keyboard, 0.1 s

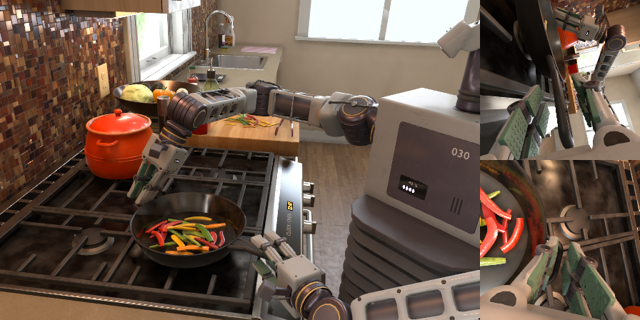R -226 488 865, -47 85 -25, -78 -27 56, 17. L 67 500 660, -42 9 90, -9 -99 6, 46. Camera 592, 1 41 91, 100 -3 0

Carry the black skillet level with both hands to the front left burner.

R> d3 r13 s2 L> d8 r2 s16
